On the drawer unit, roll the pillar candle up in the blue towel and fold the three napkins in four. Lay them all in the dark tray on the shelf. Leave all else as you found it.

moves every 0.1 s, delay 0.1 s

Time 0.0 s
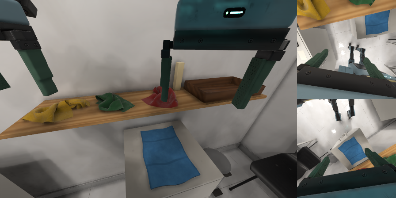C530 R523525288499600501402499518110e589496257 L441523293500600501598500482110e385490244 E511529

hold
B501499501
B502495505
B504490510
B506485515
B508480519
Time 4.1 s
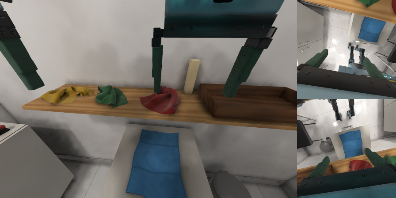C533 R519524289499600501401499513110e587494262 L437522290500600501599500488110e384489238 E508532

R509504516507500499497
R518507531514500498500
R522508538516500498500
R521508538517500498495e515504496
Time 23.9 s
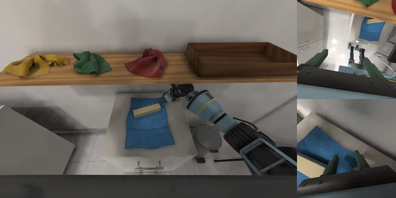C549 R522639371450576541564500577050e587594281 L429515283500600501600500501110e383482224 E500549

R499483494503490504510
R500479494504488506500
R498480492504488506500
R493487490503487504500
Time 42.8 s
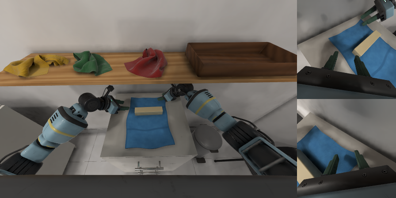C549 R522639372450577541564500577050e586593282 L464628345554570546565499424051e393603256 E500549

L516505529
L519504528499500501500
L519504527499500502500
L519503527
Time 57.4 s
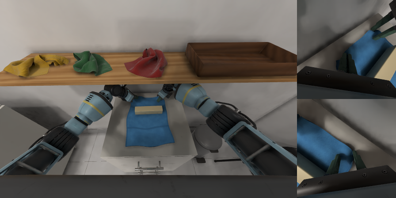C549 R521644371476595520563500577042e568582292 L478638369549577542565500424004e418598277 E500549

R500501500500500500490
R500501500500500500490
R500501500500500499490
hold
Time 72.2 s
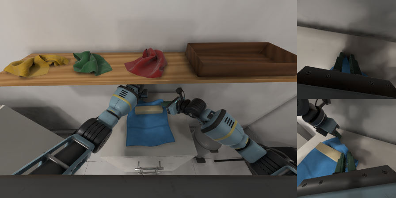C549 R523627348443558559572500569008e606603260 L483645372501594534600501496013e451593283 E500549

L502502500
hold
L501502500500500500495
L501502500500500500495
hold
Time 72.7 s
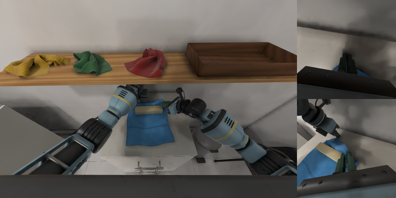C549 R523627348443558559572500569008e606604260 L484645372501594534600501496004e451593283 E500549

L502502500500500499500
hold
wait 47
L501499500498500500523
L501497500496500500540
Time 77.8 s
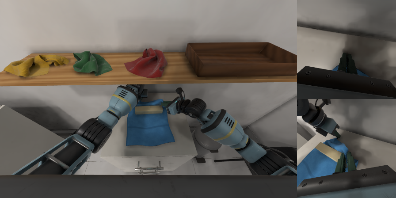C549 R523627348443558559572500569008e606603260 L484645372501594534600500496004e451593283 E500549

L501494500495500500540
L501494499496500500540
L501495496498500500534
L501497492499500500533
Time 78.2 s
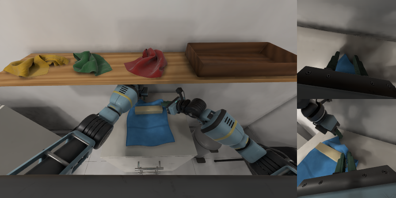C549 R523627348443558559572500569008e606603259 L484643371501596528600500496057e452589285 E500549

L501497489
L502499489
L502502493
L501506498
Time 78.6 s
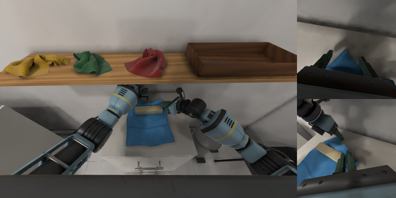C549 R523627348443558559572500569008e606603259 L485642367501596528600500496083e451593283 E500549

L500508500
L500508500
L500505500
L500502500
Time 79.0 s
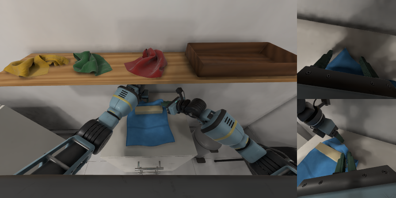C549 R523627348443558559572500569008e606603259 L485644367501596528600500496083e451594282 E500549

hold
hold
L500495500500500500496
L500490499500500500492
L499490494
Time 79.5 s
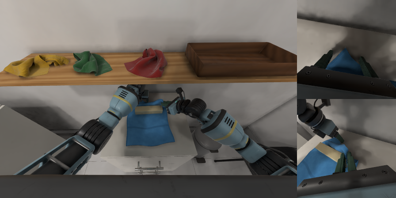C549 R523627348443558559572500569008e606603259 L485643367501596528600500496075e451594282 E500549

L498496488
L498503491
L499506497
L500508500
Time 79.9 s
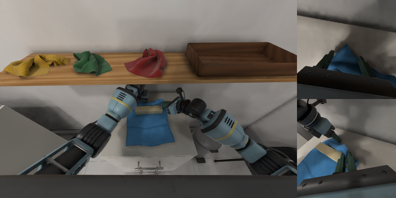C549 R523627348443558559572500569008e606603260 L484642363501596528600500496075e449597280 E500549

L500508500
L500505500
L500504500
hold
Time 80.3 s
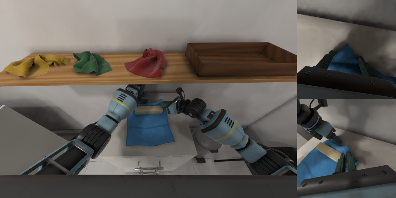C549 R523627348443558559572500569008e606604260 L484644364501596528600500496075e449597280 E500549

hold
L500504500499500499490
hold
L500504500500500500492
hold
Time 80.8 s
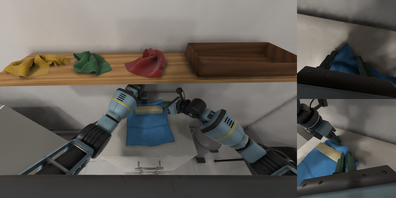C549 R523627348443558559572500569008e606604260 L484644364501596527600500496065e449597280 E500549

hold
hold
L500504499499500499490
L500504499499500499490
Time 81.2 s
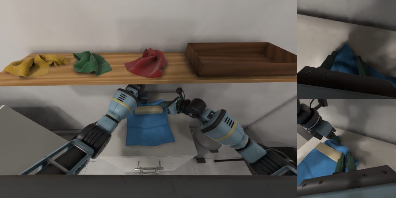C549 R523627348443558559572500569008e606604260 L485644364501596528600500496052e449597280 E500549

hold
hold
L500504500500500500490
hold
hold
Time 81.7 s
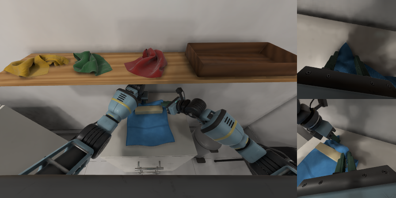C549 R523627348443558559572500569008e606604260 L485644364501596528600500496043e449597280 E500549

hold
L499504499499500500490
hold
L499504500500500500497
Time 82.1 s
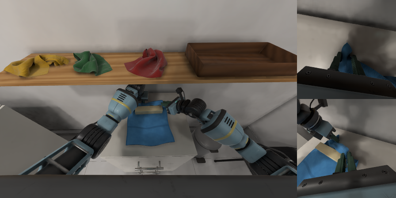C549 R523627348443558559572500569008e606604260 L485644364501596528600500496033e449597280 E500549

hold
hold
hold
L500504499499500500490
L500504500499500500490
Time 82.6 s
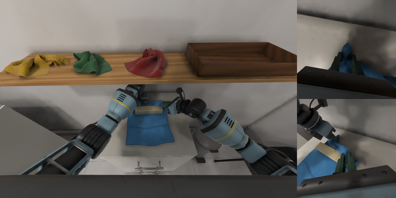C549 R523627348443558559572500569008e606604260 L485644364501596528600500495023e449598280 E500549

L499504500
hold
L499504500500500500490
hold
hold
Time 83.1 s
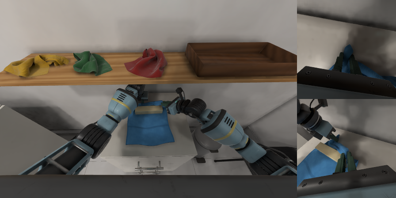C549 R523627348443558559572500569008e606604260 L485644364502596528600500495020e449597280 E500549

hold
L499504500499500501495
L499504500499500501495
L499504499500500500500
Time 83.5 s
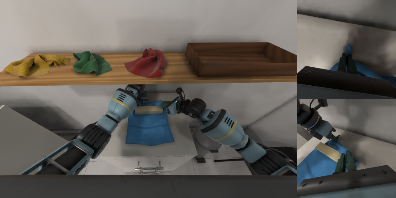C549 R523627348443558559572500569008e606604260 L485644364501596528600500495006e449597280 E500549

hold
hold
L499504500499499500490
hold
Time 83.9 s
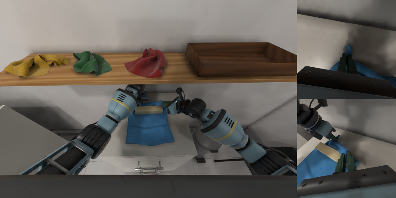C549 R523627348443558559572500569008e605604260 L485644363502596528600499495005e449597280 E500549

hold
L499504500500500501500
hold
hold
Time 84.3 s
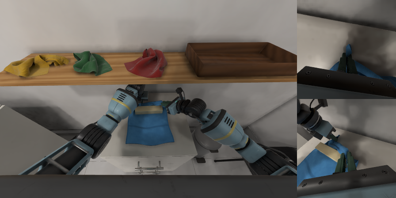C549 R523627348443558559572500569008e606604260 L485644364501596528600500496005e449597280 E500549

L498498498505503500500
L496492497510506499500
L495488496512507498500
L495485496512507498500
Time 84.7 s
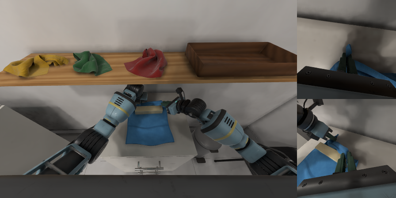C549 R523627348443558559572500569008e606603259 L484641362505592539599499489005e444604275 E500549

L496486496512507499500e478514486
L496486496512507499500
L496487494512508497500
L496488493511510496500
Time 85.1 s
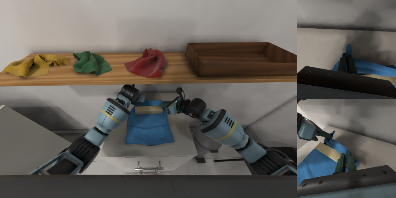C549 R523627348443558559572500569008e606603259 L482635361511585552598500480005e437608270 E500549

L495488492510510497500
L495488492510510497500
L495488492511510497500
L496488491510511496500
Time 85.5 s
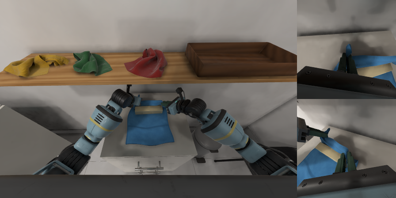C549 R523627348443558559572500569008e606603259 L480630357525573563593500464005e425614261 E500549

L496490487509511496500
L496493484507511497500
L495494483506512497500
L495494484505511497500
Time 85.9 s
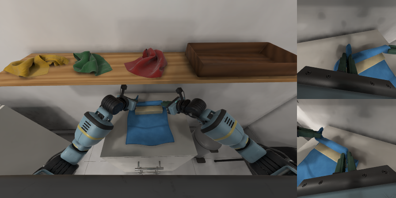C549 R523627348443558559572500570008e606603259 L479626351537565566587500451005e418615256 E500549

L497497490503507498500
hold
L499500500
hold
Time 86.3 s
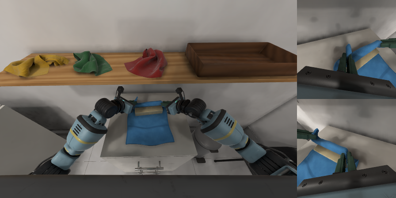C549 R522627348443558559572500570008e605604260 L478625348545562565583500444005e412615252 E500549

R501499500 L498500500500500500500
R501495499 L499496498501501500500
R501490497501500500500 L501491495502502499500
R500488496 L502489493502503499500
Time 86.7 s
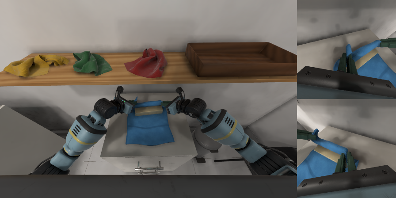C549 R522625347443557559572500570008e606603259 L478623346546560566582500443005e411616251 E500549

R500488496500500501500 L502490493502503498500
R499488496 L502490493502502498500
R499489495501499501500 L503490493502502498500
R500493492 L502494490502502499500
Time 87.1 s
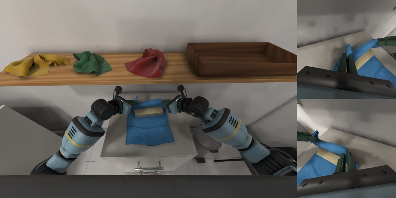C549 R522620346442556559572500570008e607603259 L479619344549557566580500440005e410616250 E500549

R500498489501500501500 L501498488502503499500
R500500487501500501500 L500500487
R500500486501500501500 L500501486501502499500
R500500486501500501500 L501501486501502499500
